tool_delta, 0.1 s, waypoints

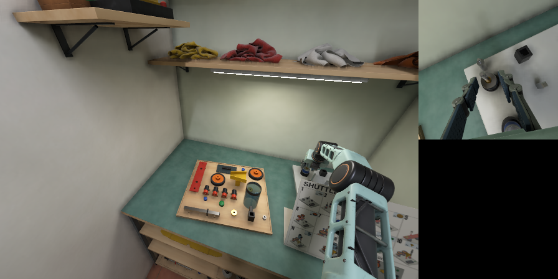R 601 661 680, 26 85 47, 87 1 -50, 46. Base. Camera 756, 0 56 83, 100 0 0

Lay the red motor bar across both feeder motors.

R538492434500500499500 B501500500
